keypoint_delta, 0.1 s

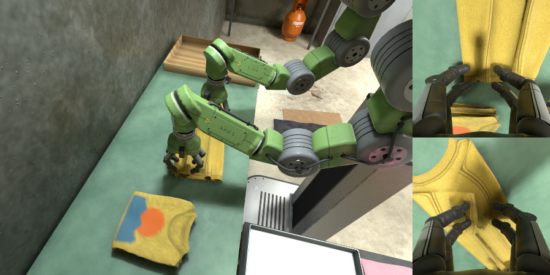R 63 615 640, 0 100 0, 79 0 -61, 40, tips 18 -28 147, 18 28 147, -18 28 147, -18 -28 147. L -28 617 411, 0 100 0, 99 0 -10, 40, tips 18 28 146, 18 -28 146, -18 -28 146, -18 28 146. Base. Camera 1455, 5 76 65, 100 -7 0

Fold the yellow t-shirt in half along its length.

R505501497496499502503499496t500500500i500500500m500500500r500500500 L500495500504499499495500500t500500500i500500500m500500499r500500500 B500500500
